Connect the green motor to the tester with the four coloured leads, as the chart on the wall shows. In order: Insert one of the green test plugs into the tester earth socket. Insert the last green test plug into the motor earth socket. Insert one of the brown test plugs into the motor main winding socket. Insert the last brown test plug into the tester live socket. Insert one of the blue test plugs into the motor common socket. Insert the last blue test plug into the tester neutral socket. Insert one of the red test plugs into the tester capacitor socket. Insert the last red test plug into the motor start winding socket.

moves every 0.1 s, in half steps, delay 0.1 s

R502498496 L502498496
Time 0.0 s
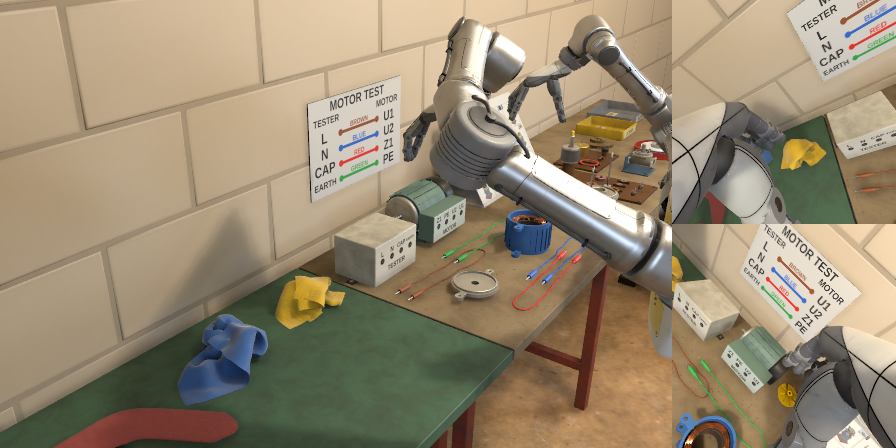C524 R627613672500600500408500540104t509490633i525612635m507613635r489613631e715623662 L552608584500600500592500460104t509510633i525388635m506387635r489387631e550574492

R502494496 L502494496
R502482496e500484500 L502484496e500488504
R502468496e500470500 L502470496e500472504
R502456496e500458500 L502456496e500460504
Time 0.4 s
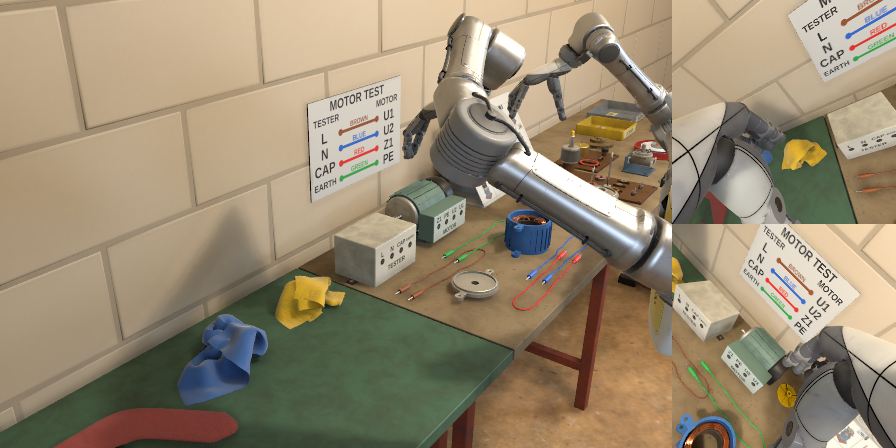C524 R627611672500600500408500540104t509490633i525612635m507613635r489613631e715622662 L552606584500600500592500460104t509510633i525388635m506387635r489387631e550573492

R502448496e498450499 L502448496e502456505
R502446496e498450499 L502448496e502456505
R502450496e500452500 L502450496e503458504
R502458496e500458500 L502458496e500462504
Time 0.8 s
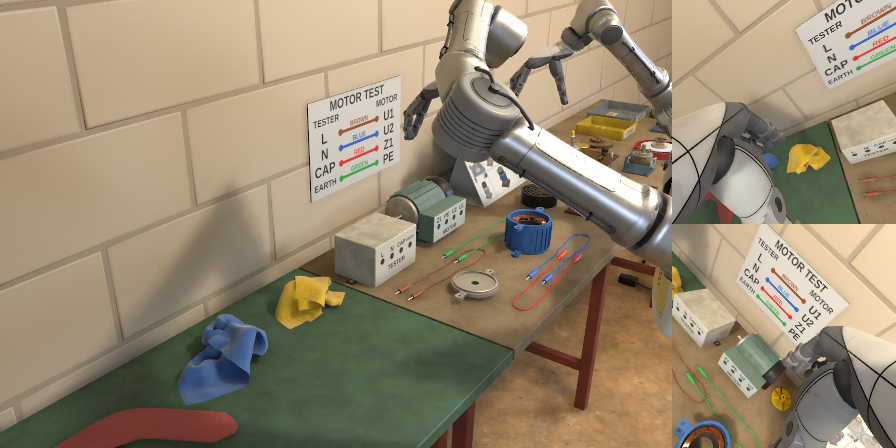C524 R627602672500600500408500540104t509490633i525612635m507613635r489613631e715612662 L553597584500600500592500460104t509510633i525388635m506387635r489387631e550563492

R502458496e500460500 L502460496e498462504
R502456496e500456500 L502458496e498460504
R502454496e500456500 L502456496e500458504
R502452496e500454500 L502452496e500458504
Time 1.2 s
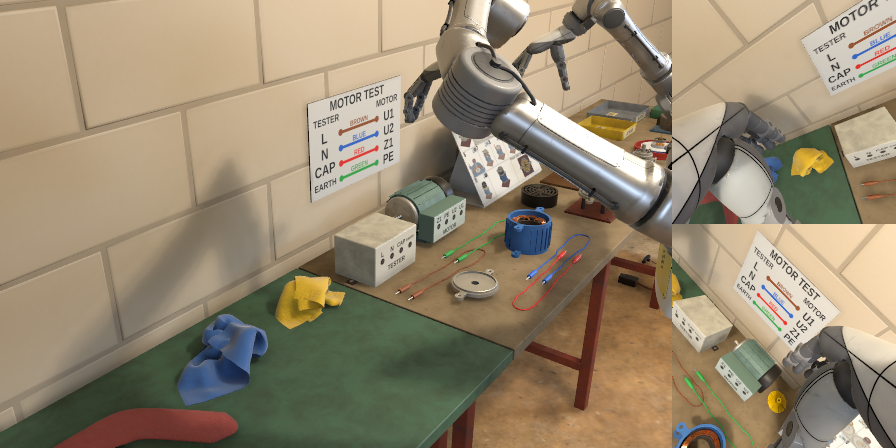C524 R627592672500600500408500540104t509490633i525612635m507613635r489613631e715603662 L553587584500600500592500460104t509510633i525388635m506387635r489387631e550554492

R502454496e500456500 L502454496e500458504
R502458496e500458500 L502458496e500460504
R502466496e500466500 L502466496e498464504
R502476496e500476500 L502478496e496474503
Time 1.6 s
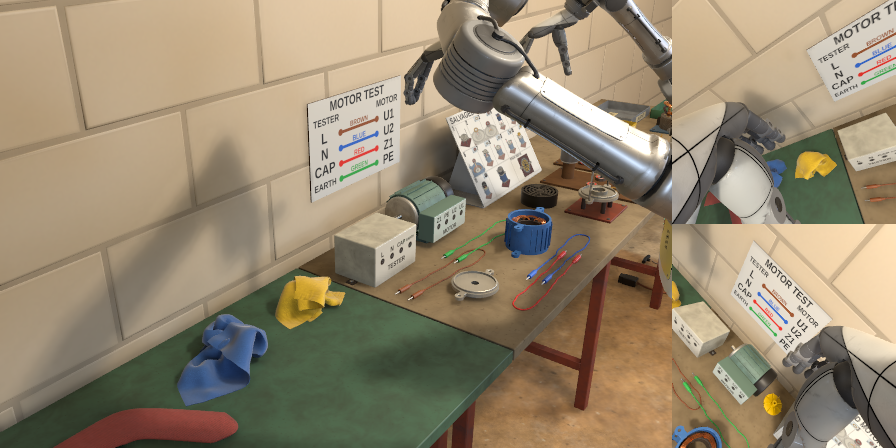C524 R627583672500600500408500540104t509490633i525612635m507613635r489613631e715594662 L553578584500600500592500460104t509510633i525388635m506387635r489387631e550545492

hold
hold
hold
hold
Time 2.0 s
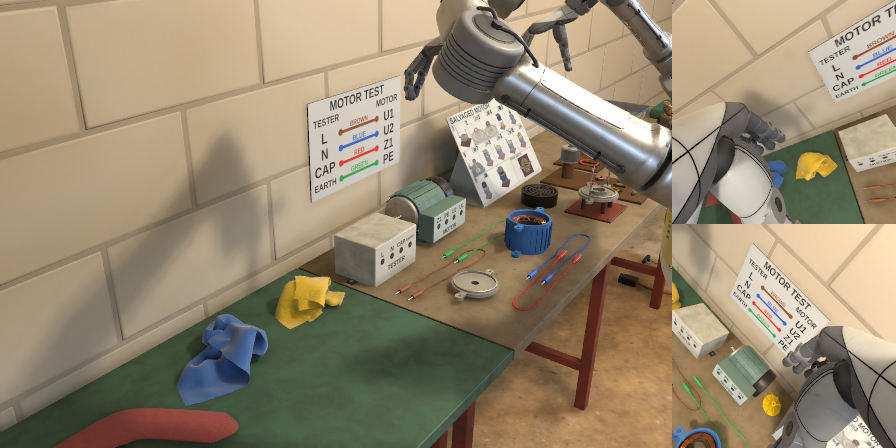C524 R627581672500600500408500540104t509490633i525612635m507613635r489613631e715591662 L553576584500600500592500460104t509510633i525388635m506387635r489387631e549541492

hold
B499500497
B497501484
B494503467
B492504454
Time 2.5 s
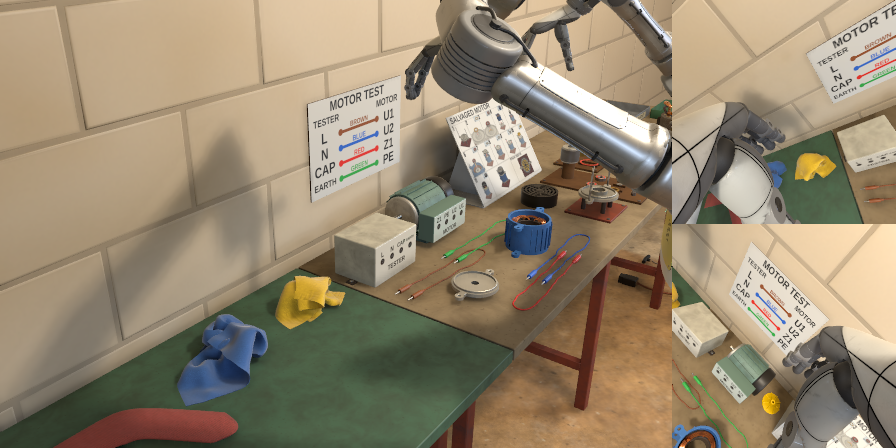C524 R630581673500600500409500542104t509490633i525612635m507613635r489613631e718591661 L554576586500600500591500458104t509510633i525388635m506387635r489387631e550541494

B491504453
L504496495 B493503464
R497498495 B496502482
hold
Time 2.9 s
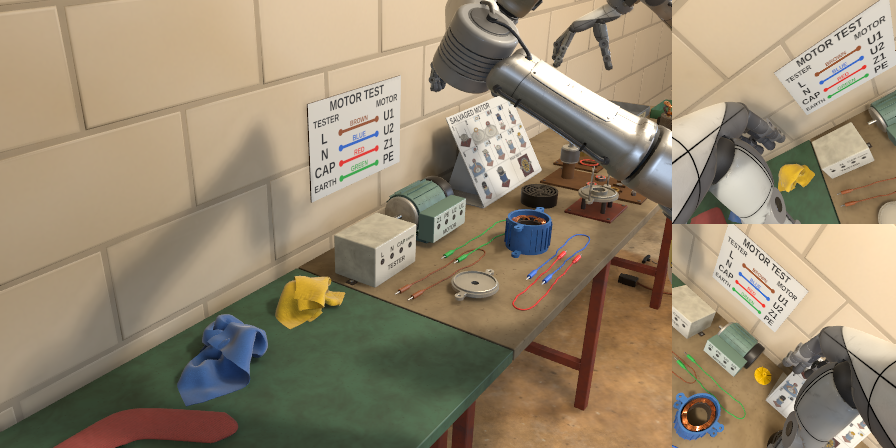C524 R655581674499600500415500553104t509490633i525612635m507613635r489613631e739591652 L568576598500600500585500447104t509510633i525388635m506387635r489387631e551541507

hold
hold
hold
hold
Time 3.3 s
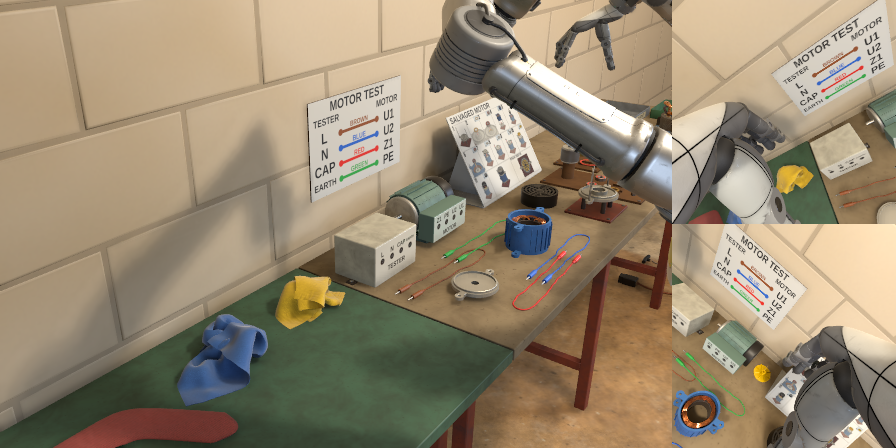C524 R654581674500600500415500553104t509490633i525612635m507613635r489613631e740591651 L567576598500600500585500447104t509510633i525388635m506387635r489387631e551541507

hold
hold
hold
hold
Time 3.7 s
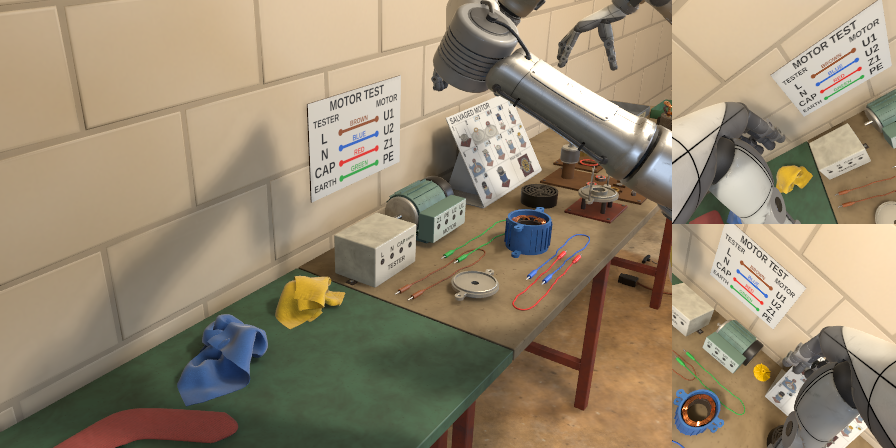C524 R656581674500600500415500553104t509490633i525612635m507613635r489613631e740591651 L568576598500600500585500447104t509510633i525388635m506387635r489387631e551541507

hold
R501498496
R494500498501500502500
R484502499503498505500
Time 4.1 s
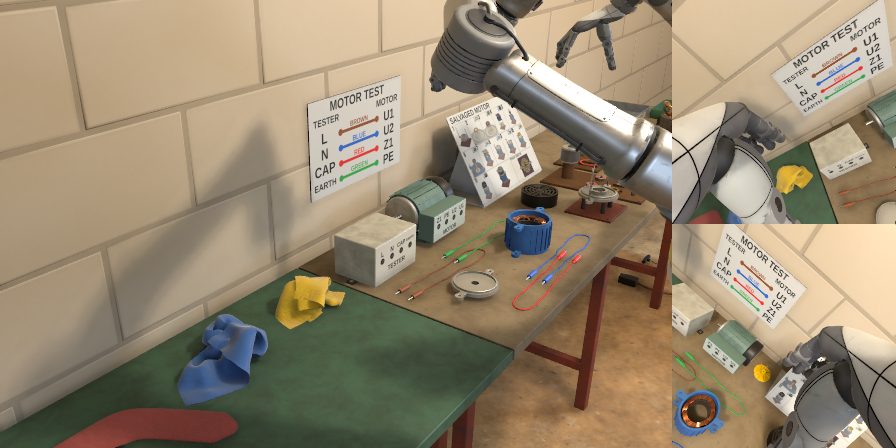C524 R655581674500600500415500553104t509490633i525612635m507613635r489613631e740591651 L568576598500600500585500447104t509510633i525388635m506387635r489387631e551541507

R471504500505496506500
R460508501504494507500
R451510502505494510500
R443514502507492512500
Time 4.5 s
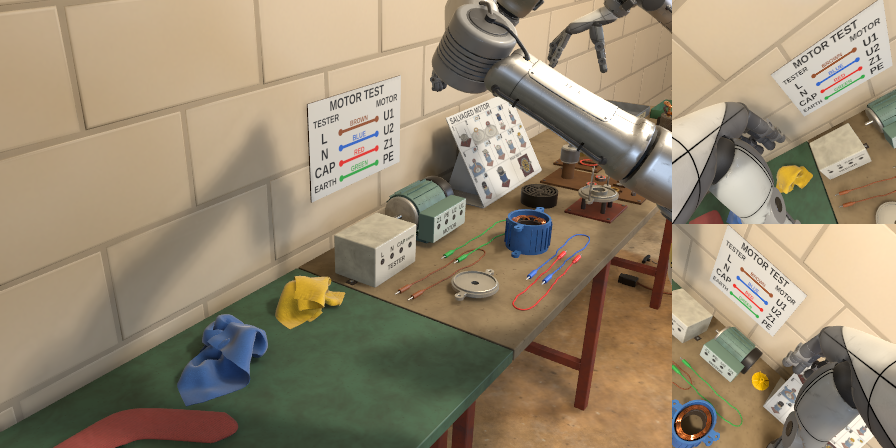C524 R649583675496600502414495551104t509490633i525612635m507613635r489613631e739590651 L568576598500600500585500447104t509510633i525388635m506387635r489387631e551541507

R435516502509490513500
R429518500510488515500
R422522496511486518500
R417526492513482520500e490498505
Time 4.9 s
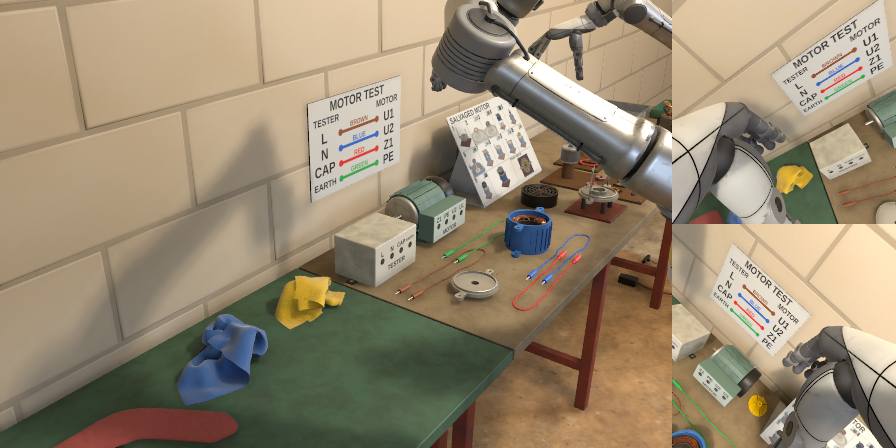C524 R635586676487599507412486544104t509490633i525612635m507613635r489613631e737589653 L568576598500600500585500447104t509510633i525388635m506387635r489387631e551541507

R414530487514480523500e490500505
R416534480514476523500e486498506
R417538470514472525500e486500506
R421540462515470525500e486500506
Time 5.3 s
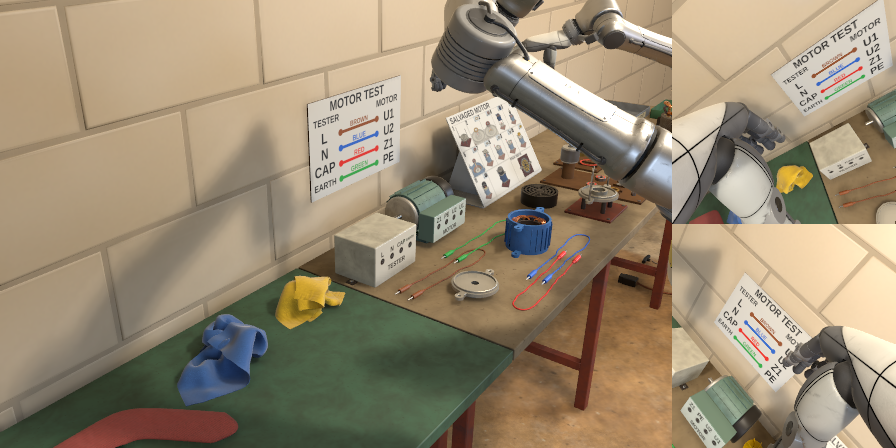C524 R616593675472595513409470529104t509490633i525612635m507613635r489613631e734587654 L568576598500600500585500447104t509510633i525388635m506387635r489387631e551541507

R427540458519464527500e488494505
R435536458530458525500e488488505
R449526466549452525500e489482503
R462512481574446524500e491476502
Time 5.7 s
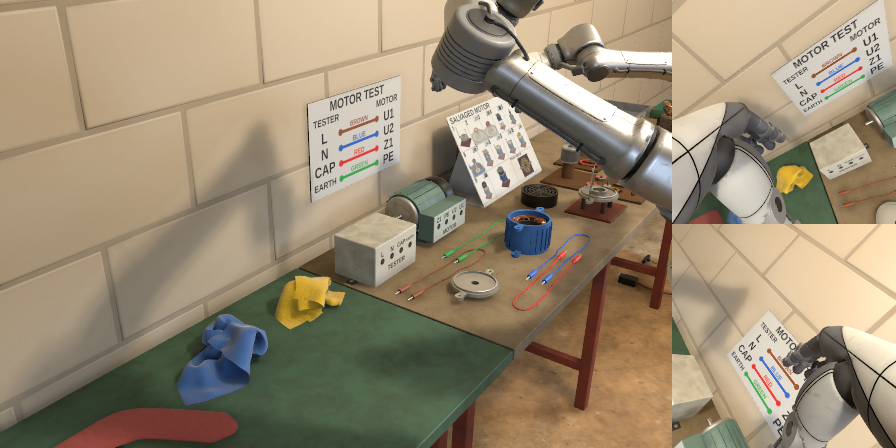C524 R599601668453586518412452499104t509490633i525612635m507613635r489613631e732584655 L568576598500600500585500447104t509510633i525388635m506387635r489387631e551541507

R476498497600444523500e494464498
R488484511615446521500
R500478515622450519500
R509476511624450518500e503458490
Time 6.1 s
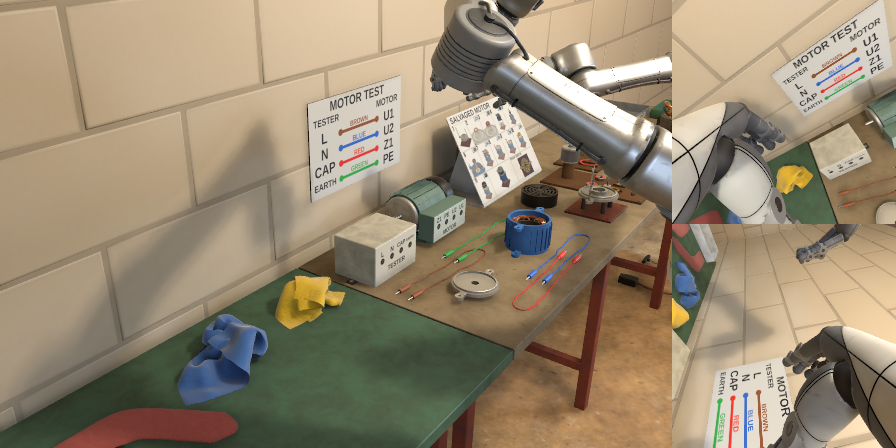C524 R592600668429556543432463437104t509490633i525612635m507613635r489613631e731577654 L568576598500600500585500447104t509510633i525388635m506387635r489387631e551541507

R518478503627450516500e506456487
R525482493627448516500e506462487
R528494477631446515500e507474490
R527506464634444512500e504484493
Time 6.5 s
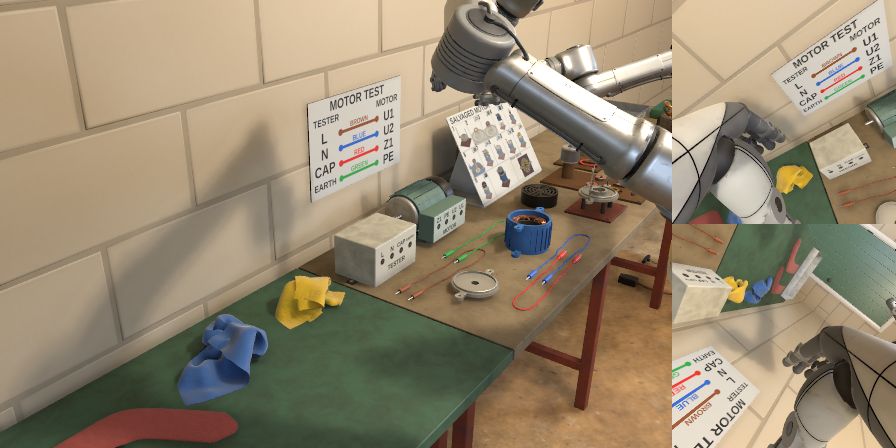C524 R594594670408502540463532413104t509490633i525612635m507613635r489613631e733568651 L568576598500600500585500447104t509510633i525388635m506387635r489387631e551541507

R525520457636442511500e501494498
R520534452635438508500e495500503
R518546451629438507500e490502505
R517552455622438504500e488502507
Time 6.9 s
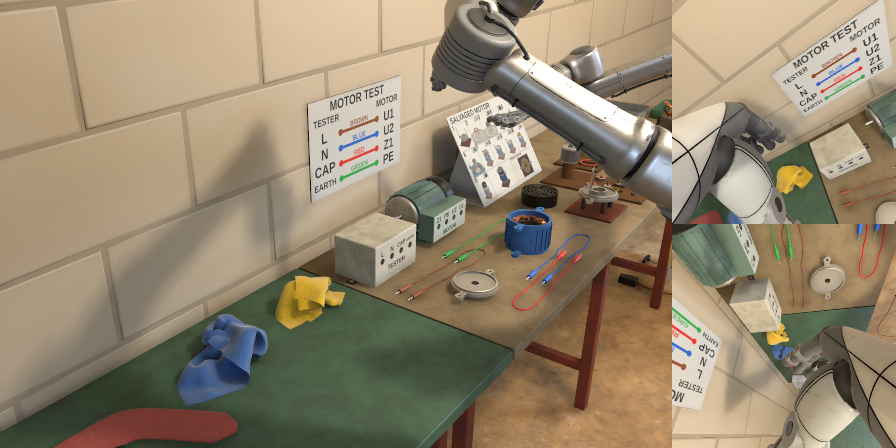C524 R599597659403479485484594471104t509490633i525612635m507613635r489613631e734564650 L568576598500600500585500447104t509510633i525388635m506387635r489387631e551541507

R519558464616438503500e487502509
R521562471610438501500e485502508
R527566481602438499500e485502508
R529564494597440497500e486500506
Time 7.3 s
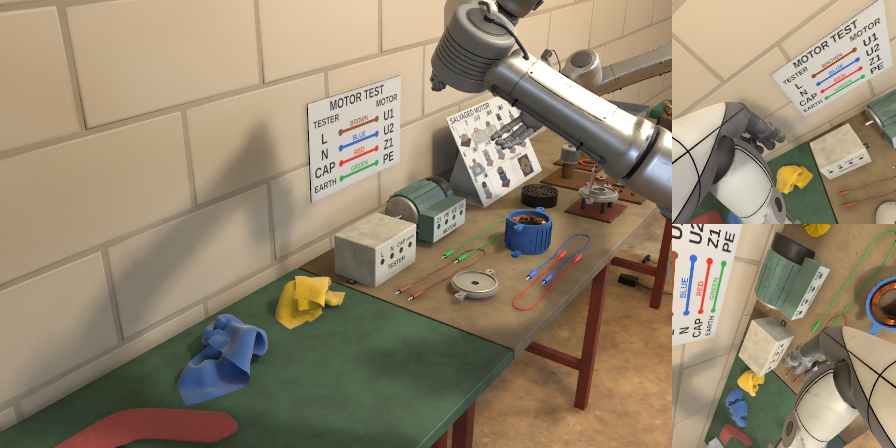C524 R603611650423512438477586546104t509490633i525612635m507613635r489613631e732564651 L568576598500600500585500447104t509510633i525388635m506387635r489387631e551541507

R532564505592442493500e486498506
R532560513586444492500e486498506
R531556522578446490500e486498506
R529550527570450487500e486498506
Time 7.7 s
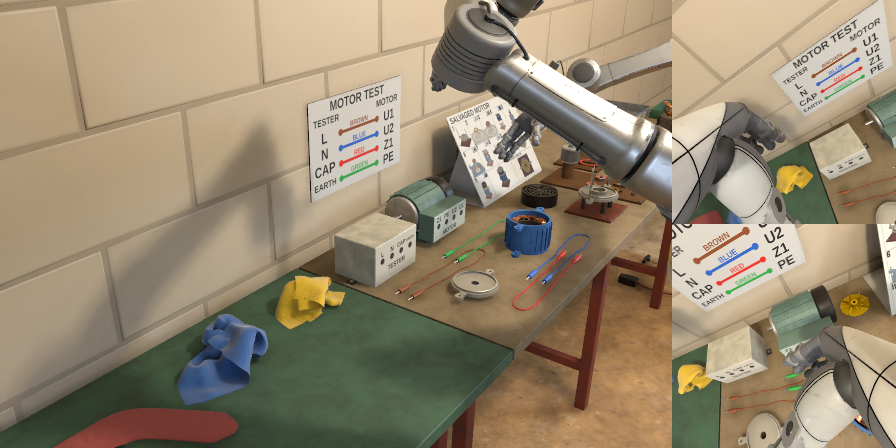C524 R611627651453560435451543576104t509490633i525612635m507613635r489613631e731564651 L568576598500600500585500447104t509510633i525388635m506387635r489387631e551541507

R528542531567454486500e488498505
R526534531558458488500e486496504
R524526532550464487500
R520520531543470488500
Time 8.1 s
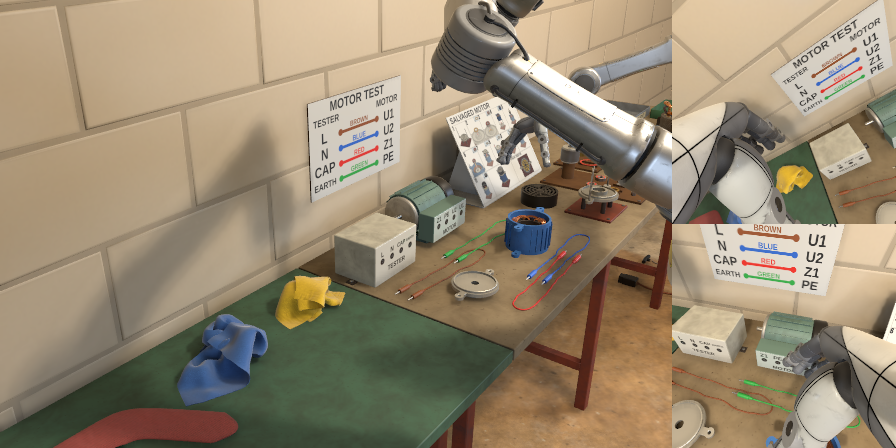C524 R618638659478589460427513568104t509490633i525612635m507613635r489613631e729563652 L568576598500600500585500447104t509510633i525388635m506387635r489387631e551541507

R517516526536474490500
R515512521529478492500
R510506515521486494500
R506502508512492495500
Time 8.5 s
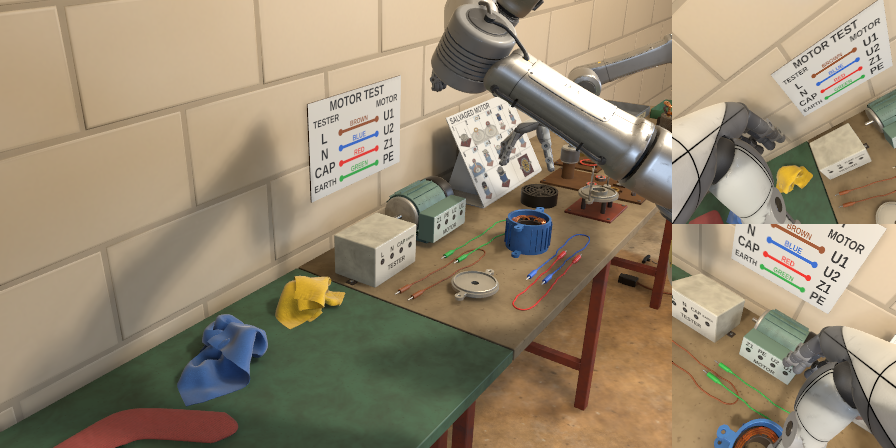C524 R622643667491598483416501554104t509490633i525612635m507613635r489613631e729563652 L568576598500600500585500447104t509510633i525388635m506387635r489387631e551541507

R502498501507496498500
hold
R501496496
hold
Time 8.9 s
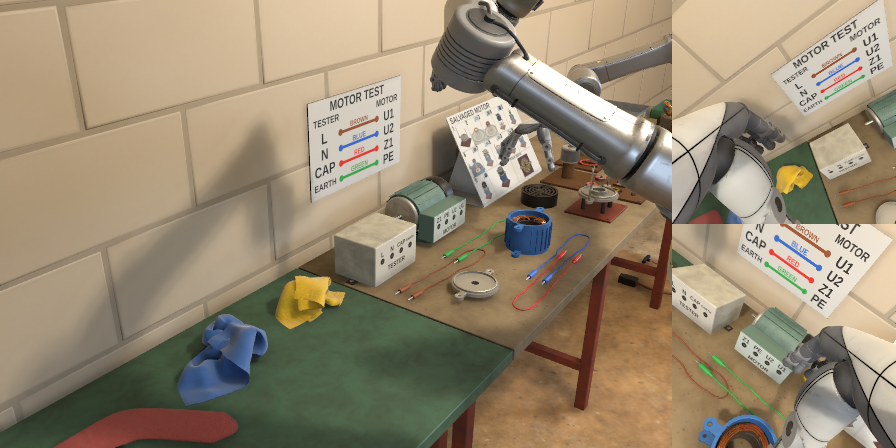C524 R623644669494599489414500550104t509490633i525612635m507613635r489613631e729562652 L568576598500600500585500447104t509510633i525388635m506387635r489387631e551541507

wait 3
R502496494
R502496492
hold
hold
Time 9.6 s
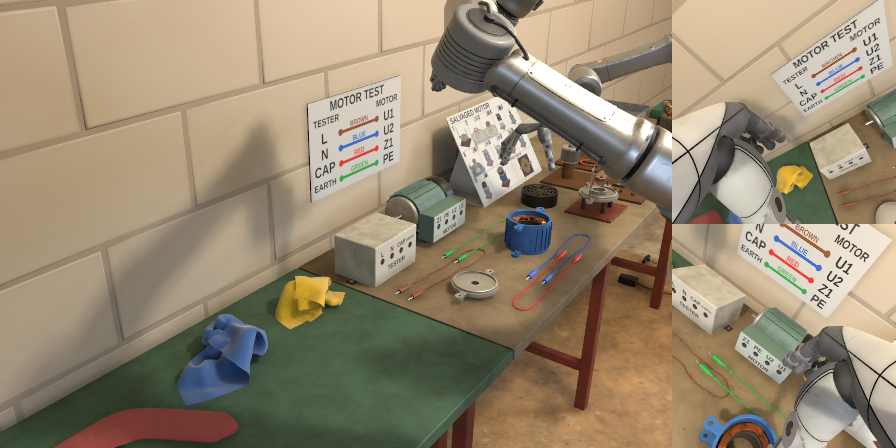C524 R623643668494599489414500550104t509490633i525612635m507613635r489613631e729562652 L568576598500600500585500447104t509510633i525388635m506387635r489387631e551541507

hold
Rm500499500
Ri498500500m499487501r500493501
Ri495500500m498454486r499465497
Ri493500500m499443464r500436471
Ri494500499m501456452r500443450
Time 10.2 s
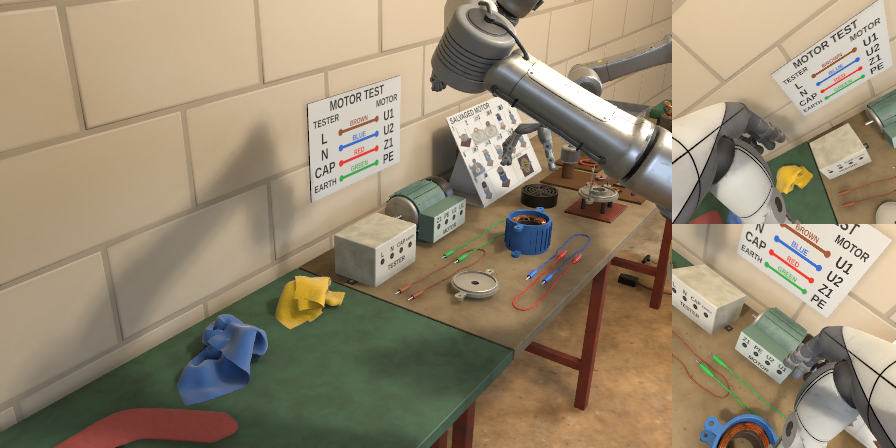C524 R623643668494599489414500550096t509490633i522612635m505591634r488599632e729562652 L568576598500600500585500447104t509510633i525388635m506387635r489387631e551541507

Rm501481465r503472448
Rm501495485
hold
Rm501500495r500500497
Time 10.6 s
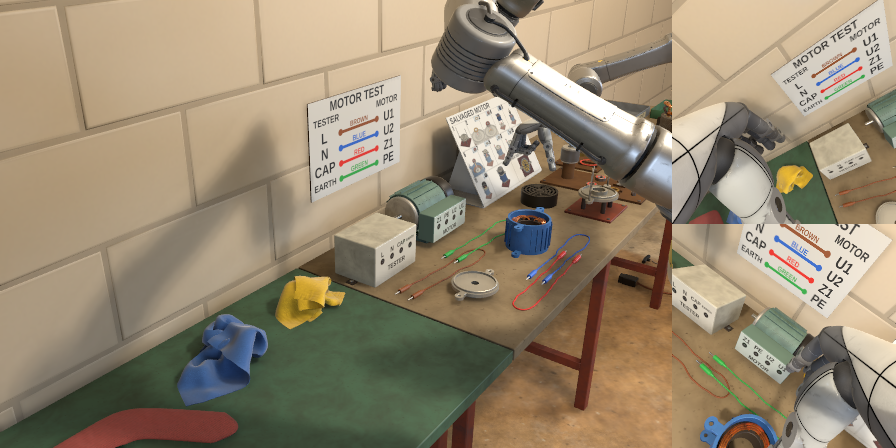C524 R623643668494599489414500550071t509490633i517608636m506547585r489543575e729562652 L568576598500600500585500447104t509510633i525388635m506387635r489387631e551541507

R495502494t501505501i499500500m500500495 L496498491
R488514492500502500500t501508501i499496500 L488498478500498500500
R474532490500506500500t502510501i500493500e455500520 L473498459500494500500
R458554486500510500500t502510500i501491500e431502528 L455498439500492500500
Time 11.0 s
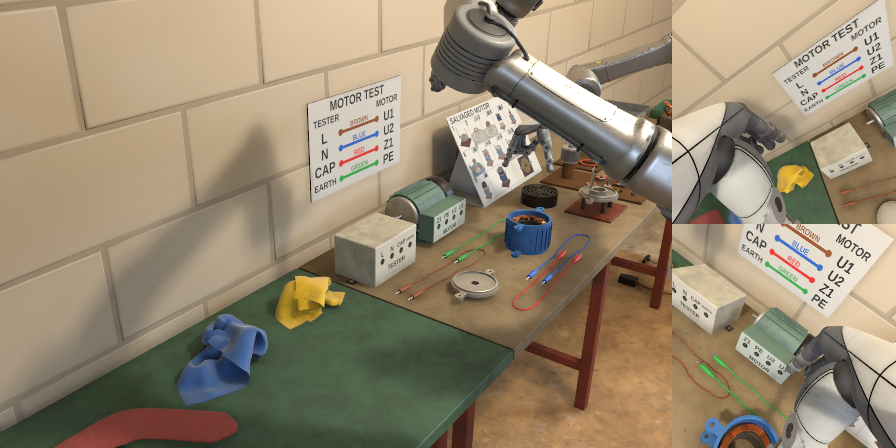C524 R622645668494599489414500551066t509495634i516606636m506547580r489543572e727563652 L567576596500600500585500447104t509510633i525388635m506387635r489387631e550541505

R447568482502512499500t501509499i500491498 L443500423500492500500
R442576479502514499500t502509496i500491495 L436500412500490500500
R440580478502514501500t502509493i500491492 L437498411500488500500
R442582479500514500500t502509491i500491491 L439498411500488500500
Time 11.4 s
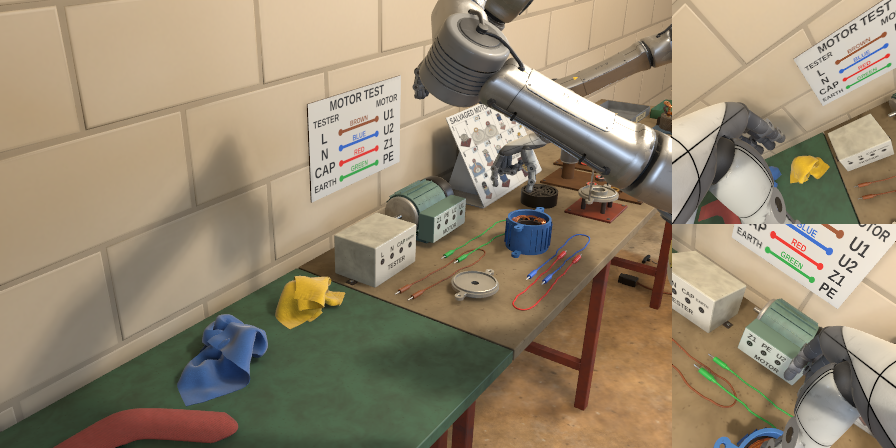C524 R611659665493599490418501558046t512508633i516592634m506547580r489543572e711565659 L555576582500600500588500453104t509510633i525388635m506387635r489387631e544543490

R443582481502514501500t502509492i500491493 L438498413498488499500
R443584481502514501500t502510495i501491496 L436498412498488499500
R443584481502512501500t502509498i501490499 L436498412498490499500
R447580482502510501500i501490500 L437498411500490500500
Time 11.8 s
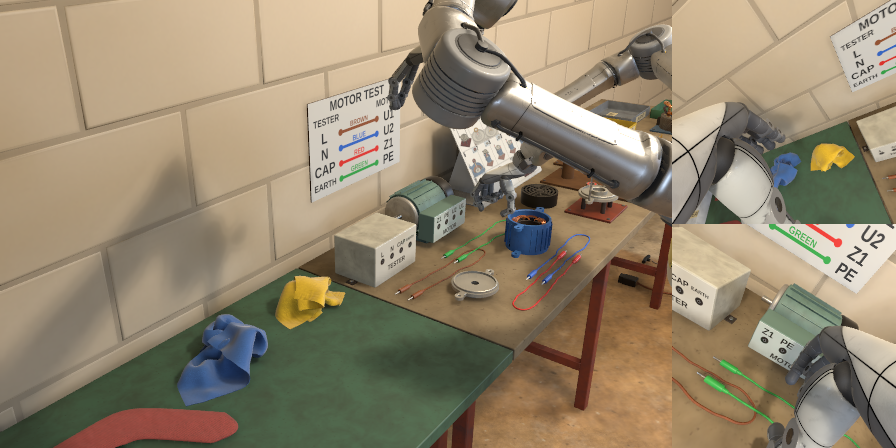C524 R599677662492599490425501566027t515520623i517580624m506547580r489543572e691575663 L541576564500600500592500461104t509510633i525388635m506387635r489387631e540545472

R456568485502508501500i501495500e427558500 L437498411500488500500
R472550490t501503500i501495500e447540497 L437498411500488500500
R483528493t501504500 L438498411498488501500
R495512494t501505500 L438498411498488501500
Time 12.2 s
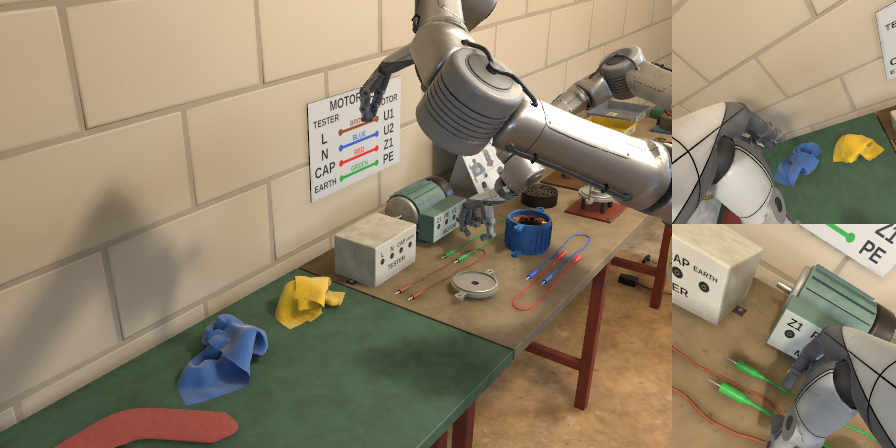C524 R589692659492599491428501569017t516526622i518571624m506547580r489543572e677586664 L527576545500600501595500468104t509510633i525388635m506387635r489387631e541548453

Rt500502500 L438496413500488500500
Rt500505499i500494498m500500499r500501499 L436498412500490500500
Rt500502500i499500500m500500501 L436500412500490500500
Rm500500501 L435498414499488502500
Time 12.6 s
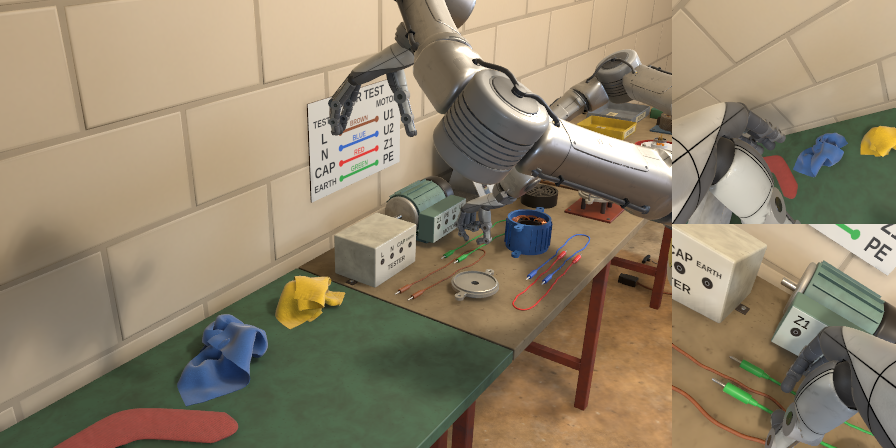C524 R588693658492599491428500570010t516531622i518568624m506547580r489543572e676587664 L514576527500600500597500476104t509510633i525388635m506387635r489387631e544552437

L435498414499488502500
L438498413500488500500
L439498416500488500500
L443498419499490502500
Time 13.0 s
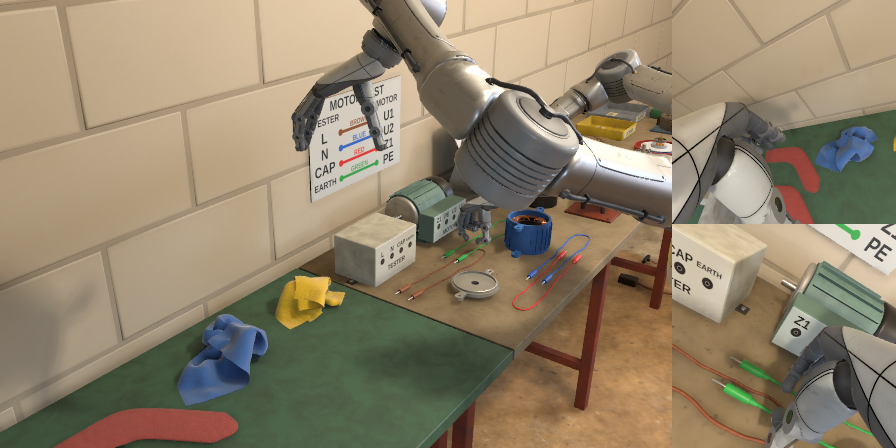C524 R588693658492599491428500570010t517532622i518569624m507547580r489544571e676587664 L499576508501600500599499484104t509510633i525388635m506387635r489387631e548554425

L449498431499492502500
L465498450499492502500
L481498472
L495498488
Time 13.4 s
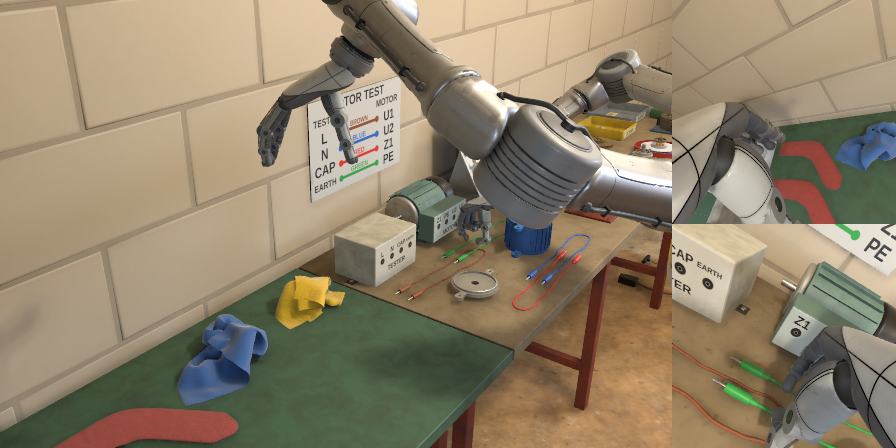C524 R588693658492599491428500570010t517532622i518569624m507547580r489544571e676587664 L488576494500600500600500491104t509510633i525388635m506387635r489387631e552556419

hold
hold
hold
hold
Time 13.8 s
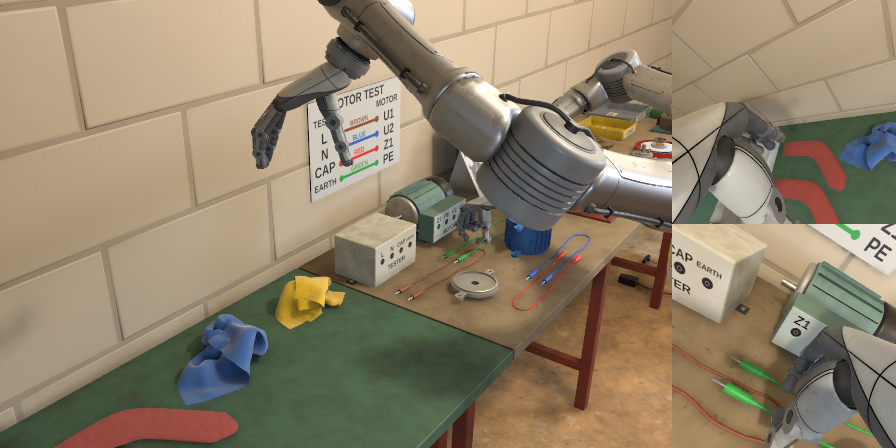C524 R588693658492599491428500570010t517532622i518569624m507547580r489544571e676587664 L487576492500600500600500492104t509510633i525388635m506387635r489387631e552556418

R502498501
R503498503 L506496500
hold
L504496499
hold
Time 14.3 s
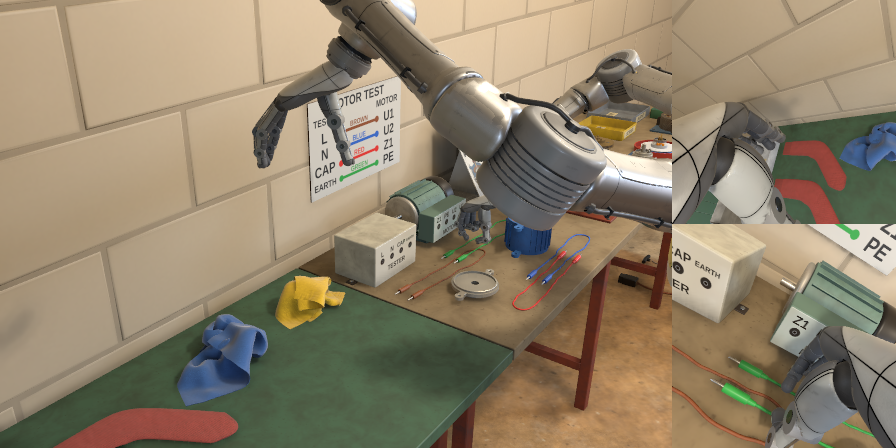C524 R588693659492599491428500570010t517532622i518569624m507547580r489544571e676587664 L488576492500600500600500492104t509510633i525388635m506387635r489387631e552556418

hold
R491508487
R478516475
R467528463500502500500
R462536460
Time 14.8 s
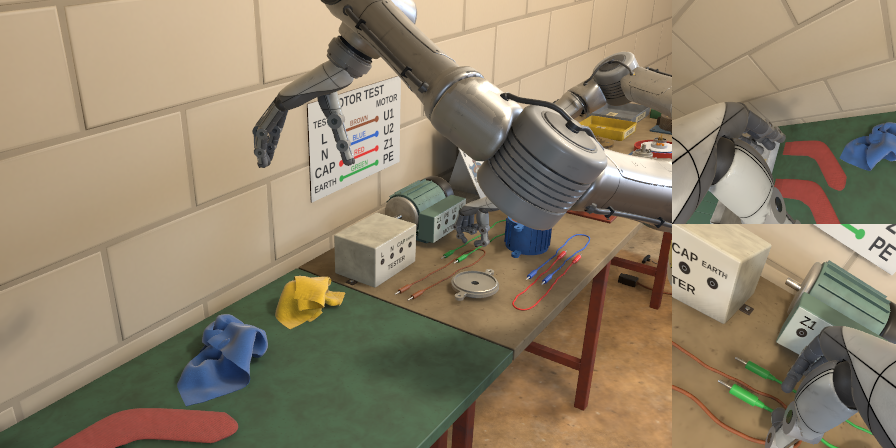C524 R586695656492599491428500570010t517532622i518569624m507547580r489544571e673589663 L488576492500600500600500492104t509510633i525388635m506387635r489387631e552556418

R474538469
R489530486
R501516496
hold
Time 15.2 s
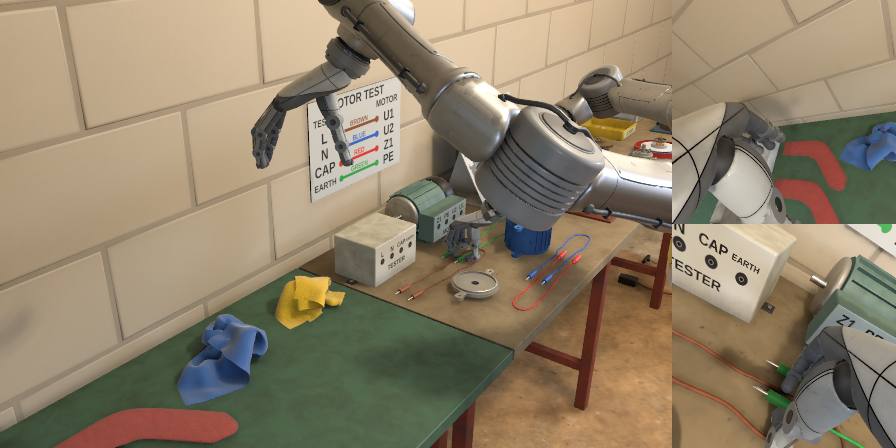C524 R580702651492599491429500570009t517532622i518568623m507547580r489544571e666596661 L487576492500600500600500492104t509510633i525388635m506387635r489387631e552556418

Rt500504500i500497501
Rt501505500
Rt501505500i500501501
Rt501505500i500502500
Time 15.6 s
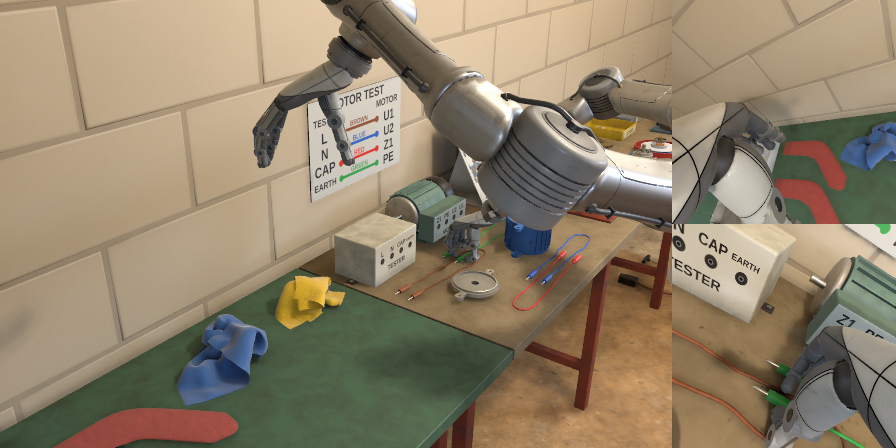C524 R580702651491599492429500570006t517535622i518567623m507547580r489544571e665597661 L488576492500600500600500492104t509510633i525388635m506387635r489387631e552556418

Rt501505500
Rt501505500
Rt501505500i500502501
Rt501505500
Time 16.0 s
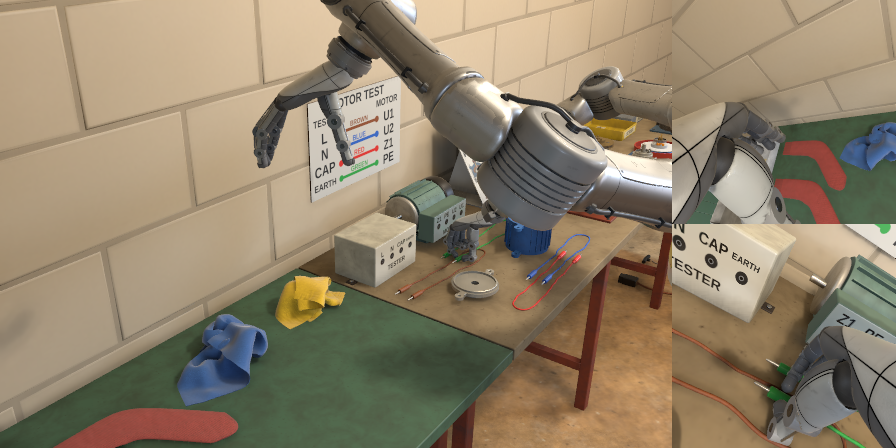C524 R580703651491599492429500570000t518541622i518569623m506547580r489544571e666597661 L488576492500600500600500492104t509510633i525388635m506387635r489387631e552556418

Rt501505500
Rt500506497i500496499m500500499
Rt500505498m500500498r500500499
Rt500504498m500500497r500500498
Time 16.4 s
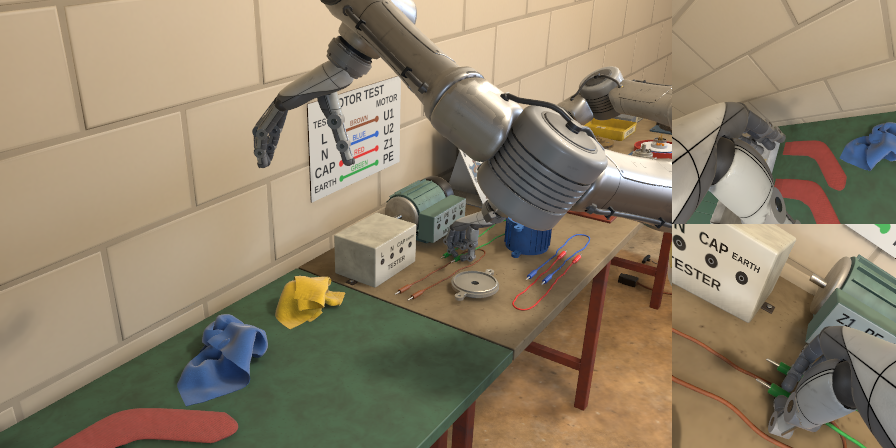C524 R580703651491599492429499570000t519546622i518569622m507547580r489544571e666597661 L488576492500600500600500492104t509510633i525388635m506387635r489387631e552556418

hold
hold
R502498501500500500500
hold
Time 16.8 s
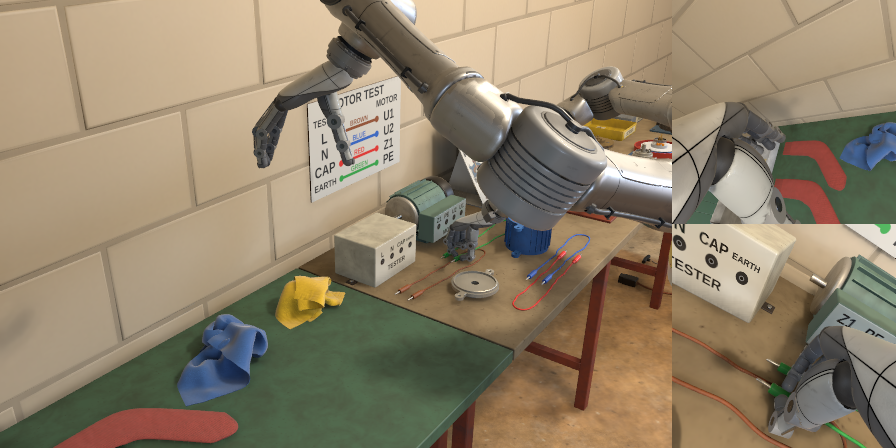C524 R580703651491599492429499570000t519546622i518569622m507547577r489544569e666597661 L487576492500600500600500492104t509510633i525388635m506387635r489387631e552556418

hold
R502500499
R502498499
hold
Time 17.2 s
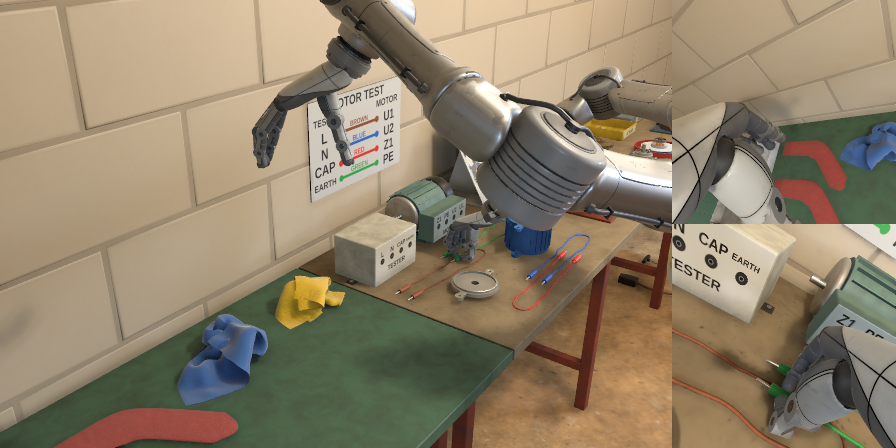C524 R580702651491599492429499570000t519546622i518568623m507547577r489544569e666597661 L487576492500600500600500492104t509510633i525388635m506387635r489387631e552556418

hold
hold
hold
Rt500502499
